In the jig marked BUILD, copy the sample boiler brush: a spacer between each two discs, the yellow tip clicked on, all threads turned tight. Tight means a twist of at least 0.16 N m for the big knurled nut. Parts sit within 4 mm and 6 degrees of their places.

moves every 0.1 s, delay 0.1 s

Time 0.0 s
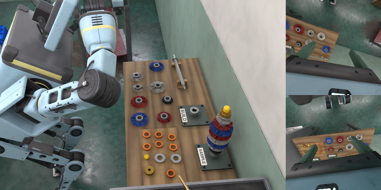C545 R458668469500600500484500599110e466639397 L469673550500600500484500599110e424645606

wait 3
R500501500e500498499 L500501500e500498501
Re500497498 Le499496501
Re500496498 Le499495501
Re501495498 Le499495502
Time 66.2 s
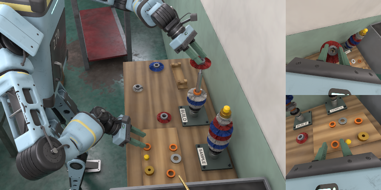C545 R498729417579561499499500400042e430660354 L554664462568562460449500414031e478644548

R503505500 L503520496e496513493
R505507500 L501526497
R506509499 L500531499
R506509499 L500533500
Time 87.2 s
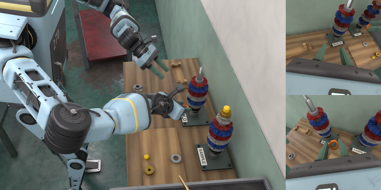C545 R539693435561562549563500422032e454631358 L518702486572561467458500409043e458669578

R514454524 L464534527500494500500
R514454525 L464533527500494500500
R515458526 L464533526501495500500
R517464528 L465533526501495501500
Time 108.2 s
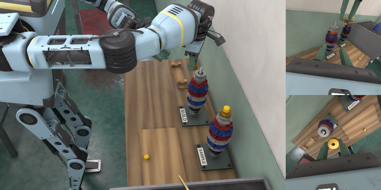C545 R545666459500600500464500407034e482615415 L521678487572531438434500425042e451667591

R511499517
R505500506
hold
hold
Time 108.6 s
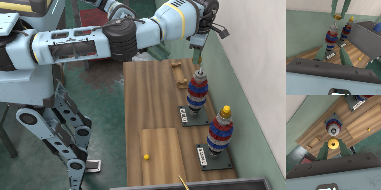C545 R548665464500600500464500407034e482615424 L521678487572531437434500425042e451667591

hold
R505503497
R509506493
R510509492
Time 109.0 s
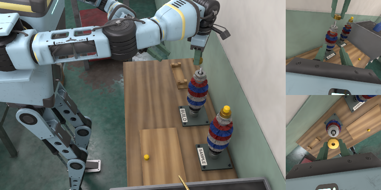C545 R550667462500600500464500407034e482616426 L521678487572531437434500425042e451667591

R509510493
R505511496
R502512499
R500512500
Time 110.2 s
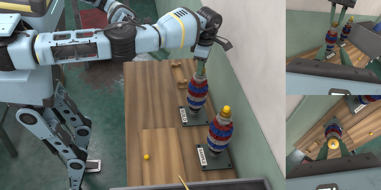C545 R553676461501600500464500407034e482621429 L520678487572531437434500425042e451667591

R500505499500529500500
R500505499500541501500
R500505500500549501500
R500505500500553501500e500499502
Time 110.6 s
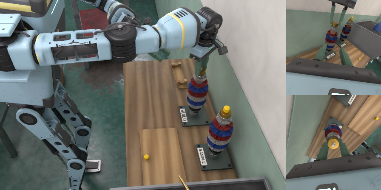C545 R553676460501600500420501440034e482621429 L520678487572531437434500425042e451667591

R500505500500553501500e500499501
R500505499500553500500e500501500
R500505500500553500500e499502500
R500505499500553500500e500502500
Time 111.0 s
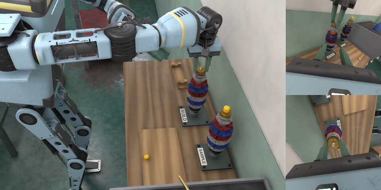C545 R553676460501600500401501512034e482620429 L521678487572531437434500425042e451667591

R500505499500553501500e500502500
R500505499501553501500e500502499
R500505500500554500500
R500505500500553500500
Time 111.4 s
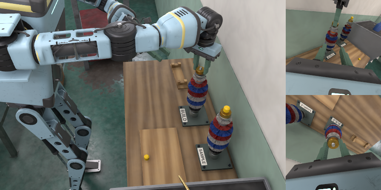C545 R553676460501600500438501579034e482620429 L520678487572531437434500425042e451667591

R500505500500553500500
R500505499501553500500
R500505499501553500500
R500505499501553501500
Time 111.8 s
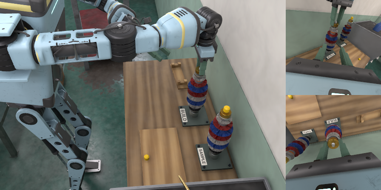C545 R553676460501600500511500599034e482621428 L520678487572531437434500425042e451667591

R500505500500553501500e500500504
R500505501500553500500e500499502
R500505500500554500500e500501500
R500505499500554500500e500502500
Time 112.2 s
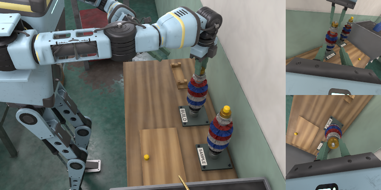C545 R553676461501600500577500563034e482620429 L520678487572531437434500425042e451667591

R500505499500553500500e501502500
R500505500500552500500e501502499
R500505500501553500500e502502499
R500505500501553500500e501502499
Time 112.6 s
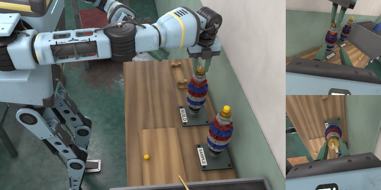C545 R552676461501600500600499491034e482620429 L520678487572531437434500425042e451667591

R500505499500552501500e500502500
R500505500500545501500e501502501
R500504500500537500500e500502500
R500502500500522500500e500501500
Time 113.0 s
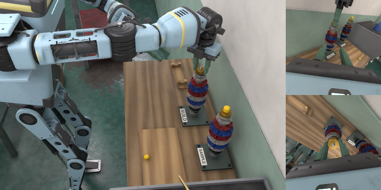C545 R553676461501600500573499432034e482620429 L520678487572531437434500425042e451667591

R500500499500508500510
hold
hold
hold
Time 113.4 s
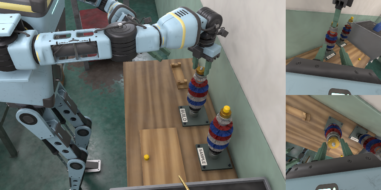C545 R553676460501600500568499427044e482620429 L521678487572531437434500425042e451667591

R500500500500498501500
R500501500500486501500
R500501501500471500500
R500501500500458500500
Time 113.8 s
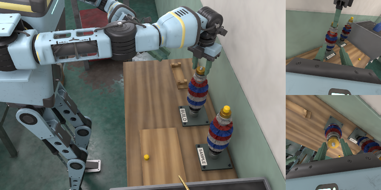C545 R553676460500600500582500443044e482620430 L521678487572531437434500425042e451667591

R500501500500450500500
R500501500500447500500
R499501500500446500500
R500500500500446500500e500498498
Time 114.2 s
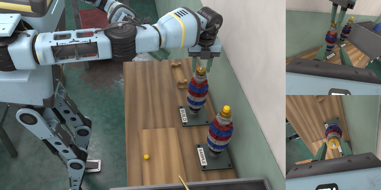C545 R553676461500600500599500516044e482621429 L521678487572531437434500425042e451667591

R500500499500447500500
R500500500500447500500
R500501500500446500500
R500501501499446500500
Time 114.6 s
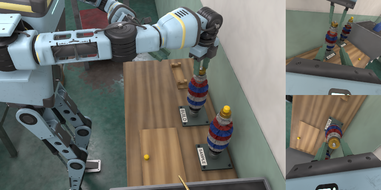C545 R553676460500600500557500582044e482621429 L521678487572531437434500425042e451667591

R500501500499446500500
R500500500500446500500e500498500
R500500499500446500500
R500500499500447500500
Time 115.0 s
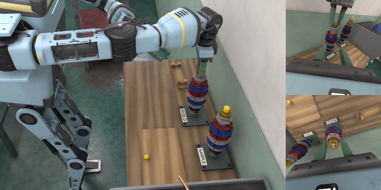C545 R553676460500600500481500598044e482620429 L521678487572531437434500425042e451667591

R499501500500446500500
R500501501499446500500
R500500500499446500500
R499500501500446500500e500498502
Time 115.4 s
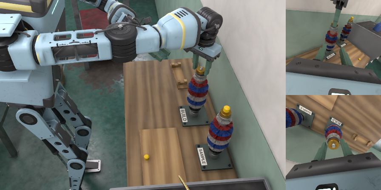C545 R553676461500600500416500555044e482621429 L521678487572531437434500425042e451667591

R500500499500447500500
R500500499500447500500
R500502500500447500500
R501501500500446500500
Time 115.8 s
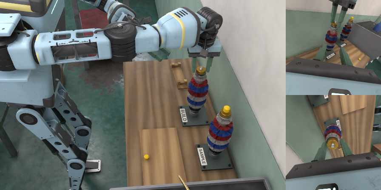C545 R553676460500600500402500479044e482621429 L521678487572531437434500425042e450667591

R500500500499446500500
R499500501499446500500e501498498
R500500500500446500500
R500500499500446500500
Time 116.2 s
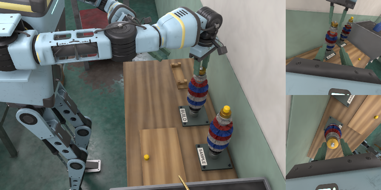C545 R552676460500600500448500415044e482621429 L521678487572531437434500425042e451667591

R501499500500448500500
R500500500500454500500
R500501501500463500500
R500501500500479500500
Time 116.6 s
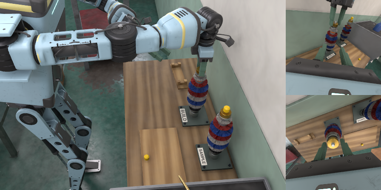C545 R553676460500600500513500401044e482621429 L521678487572531437434500425042e451667591

R500500500500493500500
hold
R500500500500500500484
hold
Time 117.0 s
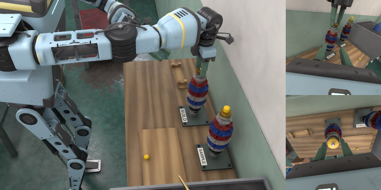C545 R553676460500600500519500402035e482621429 L521678487572531437434500425042e451667591

hold
hold
R500500500500500500493
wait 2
R500500500500515500500
R500500500500530500500e500497500
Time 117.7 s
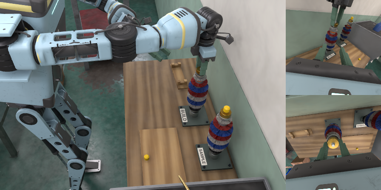C545 R553676460500600500511500401034e482621429 L521678487572531437434500425042e451667591

R500500500500542500500
R500500500500550500500
R500501499500553500504
R500501499500553500500
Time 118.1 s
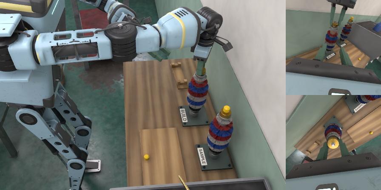C545 R553676461500600500445500417034e482621429 L521678487572531437434500425042e451667591

R500500499500554500500
R500500500500554500500e499498502
R500500500500554500500
R500500500500554500500
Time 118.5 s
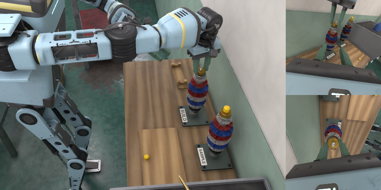C545 R553676460500600500402500481034e482621429 L521678487572531437434500425042e451667591

R500500500500554500500
R500500500500554500500
R500500500500554500500e500498499
R500500500501554500500
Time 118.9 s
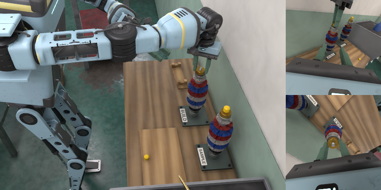C545 R553676460500600500418500558034e482621429 L521678487572531437434500425042e451667591

R500500500501554500500
R500500500500554500500
R500500500500554500500
R500500500500554500500e500498501
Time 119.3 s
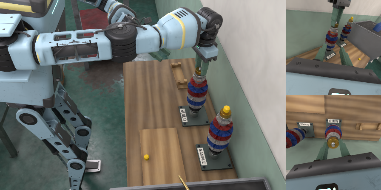C545 R553676460500600500484500599034e482621429 L521678487572531437434500425042e451667591

R500500500500554500500
R500500500500554500500
R500500499500554500500
R500500499500554500500
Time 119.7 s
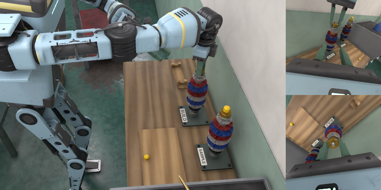C545 R553676460500600500560500580034e482621429 L521678487572531437434500425042e451667591

R500500500500554500500e500498500
R499500500500554500500
R499500500500554500500
R500500500501553500500
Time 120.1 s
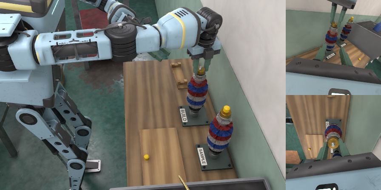C545 R553676460501600500599500512034e482620428 L521678487572531437434500425042e451667591

R500500500501554500500
R500500500500553500500e499498504
R500500500500546500500
R500500501500536500510
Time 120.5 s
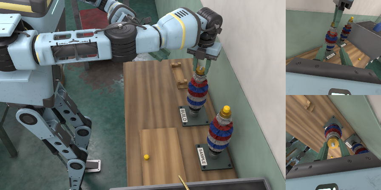C545 R553676460500600500581500441034e482620429 L521678487572531437434500425042e451667591

R500500500500521500500
R500500500500508500500
hold
R500500500500497500500
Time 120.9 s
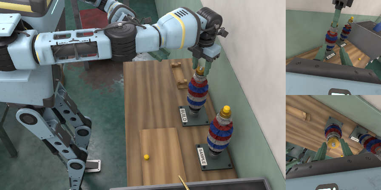C545 R553676460500600500568500427044e482620429 L521678487572531437434500425042e451667591

R500500500500485500500
R500500500500471500500
R500500500500459500500
R500500500500451500500
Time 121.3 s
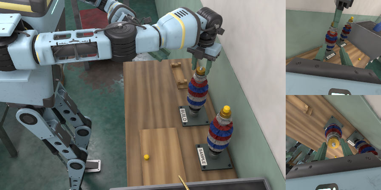C545 R553676460500600500591500458044e482621429 L521678487572531437434500425042e451667591

R500501500500447500500
R500501500500446500500e500497500
R500500500500446500500
R501499500500446500500
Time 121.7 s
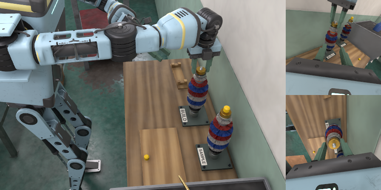C545 R553676460500600500594500535044e482620429 L521678487572531437434500425042e451667591

R500500500500446500500
R500500500500446500500
R500500500500447500500
R500500500499447500500
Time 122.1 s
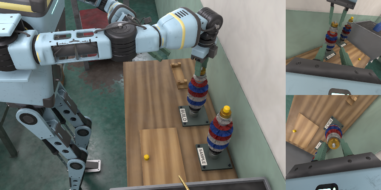C545 R553676460500600500540500592044e482621430 L521678487572531437434500425042e451667591

R499500500499446499500
R499500500500446500500
R500501499500446500500e500497501
R500500501500446500500
